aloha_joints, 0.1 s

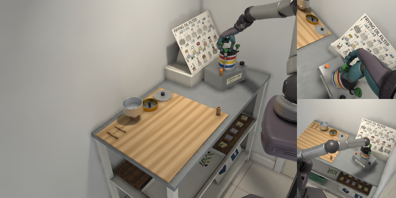R joints 84 56 36 63 4 49 -67, 409 -533 1113, -2 -1 -100, 100 -3 -2, 31, tips 15 24 124, 24 70 125, 7 70 125, -10 40 66, -21 39 59. Torso joints 836. Base. Camera 198 854 1769, 39 -71 -59, -90 -42 -8
[1.471, 0.981, 0.626, 1.105, 0.066, 0.858, -1.173, 0.32, 0.015, 0.024, 0.124, 0.024, 0.070, 0.125, 0.007, 0.070, 0.125, -0.010, 0.040, 0.066, -0.021, 0.039, 0.059, 0.836, 0.000, 0.000, 0.000]

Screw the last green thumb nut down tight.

[1.405, 1.185, 0.724, 0.718, -0.017, 1.359, -1.587, 0.22, 0.015, 0.029, 0.124, 0.024, 0.065, 0.125, 0.007, 0.065, 0.125, -0.010, 0.040, 0.066, -0.021, 0.039, 0.059, 0.836, 0.000, 0.000, 0.000]
